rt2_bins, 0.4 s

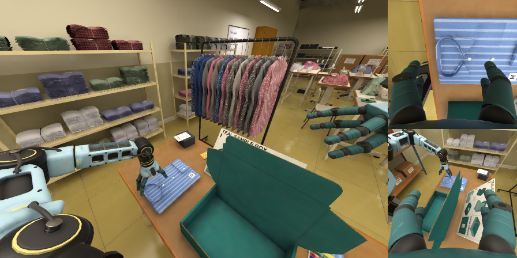R 523 -100 497, -10 84 -53, 99 10 -2, 112, tips 19 -66 131, 19 66 131, -19 66 131, -19 -66 131. L 384 426 110, 0 0 -100, 97 -25 0, 112, tips 19 66 131, 19 -66 131, -19 -66 131, -19 66 131. Base. Head 30 32. Camera 131 45 673, 74 42 -53, 50 -87 0

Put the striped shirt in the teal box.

0 128 128 128 128 128 128 0 128 128 128 128 128 128 128 128 128 128 128 128 128 128 91 129 129 128 0 128 128 128 128 128 128 128 128 128 128 128 128 128 128 128 128 128
